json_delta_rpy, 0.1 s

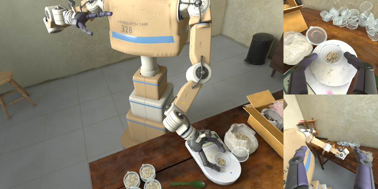R 274 -86 1213, 6 100 -7, 97 -7 -22, 126, tips 0 -74 146, 0 74 147. L 457 488 774, 9 83 -55, 99 -11 0, 73, tips 0 45 146, 0 -44 146. Camera 897 425 1458, -66 -38 -65, -42 90 -10

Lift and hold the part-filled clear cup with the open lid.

{"left": {"position": {"x": -0.4, "y": 0.0, "z": -0.4}}}
